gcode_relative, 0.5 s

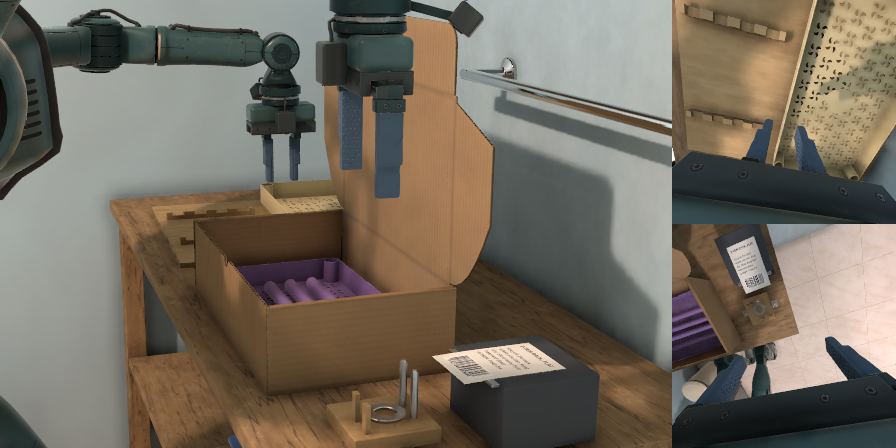R 436 -377 297, 0 0 -100, 0 -100 0, 110. L 524 486 108, 1 0 -100, 100 4 1, 32. Base. Camera 185 -1273 493, 23 94 -26, 97 -24 0

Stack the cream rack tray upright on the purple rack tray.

T2 G91 G1 X3.9 Y34.0 Z-53.9 A0.2 B-0.1 C0.0 S31.5
